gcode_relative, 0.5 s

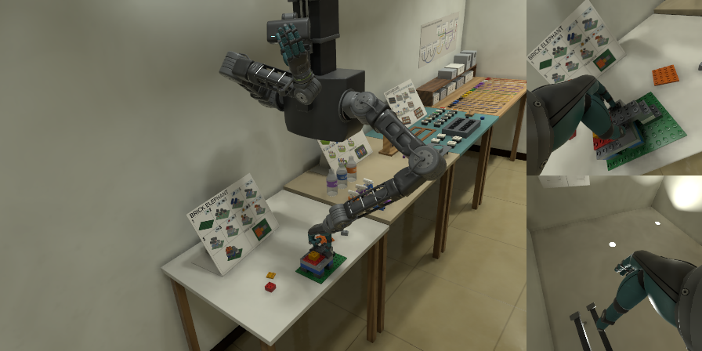R 396 160 1701, 11 -41 91, 63 73 25, 96, tips 15 -12 123, 21 106 124, 4 106 125, -13 107 122. L 289 185 856, -1 -2 -100, -3 100 -2, 29, tips 15 -15 124, 16 -76 124, 6 -44 75, -10 -40 66. Base. Camera 1350 999 1862, -62 -64 -44, -68 73 -11

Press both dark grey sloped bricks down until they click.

T2 G91 G1 X0.4 Y0.0 Z-15.4 A0.0 B0.0 C0.0 S29.5
T2 M100 (index) -1.2 -1.0 0.7
